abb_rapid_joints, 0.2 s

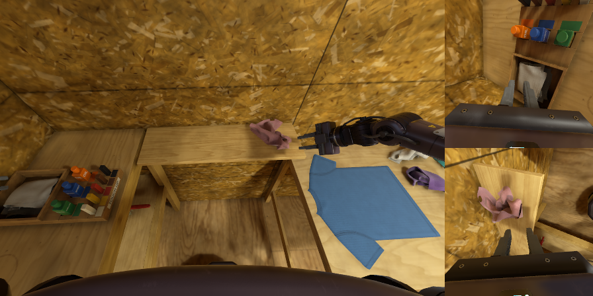R joints 99 72 -121 93 -28 20 -167, 569 -312 1112, 43 51 -74, -83 -9 -55, 30. L joints 48 124 -75 106 -27 14 6, 356 631 1185, 56 9 -83, -82 -12 -56, 17. Torso joints 931. Base. Head 0 52. Camera 129 1 1635, 62 0 -78, 0 -100 0
T_ROB_R: MoveAbsJ [98.7,72.2,-121.2,93.2,-28.3,20.2,-166.6], vmax, fine, tool0;
T_ROB_R: g_MoveTo 29.5;
T_ROB_L: MoveAbsJ [47.8,124.4,-75.3,106.2,-27.3,13.9,6.4], vmax, fine, tool0;
T_ROB_L: g_MoveTo 16.9;
Set_torso [930.7];
Set_base [0.0,0.0,0.0];
Set_head [0.0,51.6];

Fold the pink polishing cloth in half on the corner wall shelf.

T_ROB_L: MoveAbsJ [48.0,124.8,-74.8,109.0,-26.3,12.8,5.0], vmax, fine, tool0;
T_ROB_L: g_MoveTo 22.1;
Set_base [-0.2,-0.2,0.0];
Set_head [-0.1,51.6];
